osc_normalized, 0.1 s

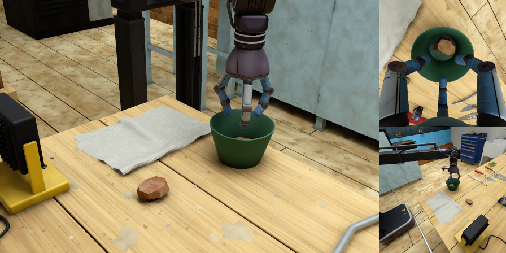R 822 -581 960, 0 0 -100, 97 26 0, 55, tips 0 -36 147, 30 18 146, -31 18 147. Camera 1331 -1199 1369, -64 59 -49, 67 74 1

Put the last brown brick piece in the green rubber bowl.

[-0.004, -0.070, 0.000, -0.031, -0.039, 0.000, 0.14, 0.000, -0.025, 0.000, 0.028, 0.011, 0.000, -0.017, 0.013, 0.000]
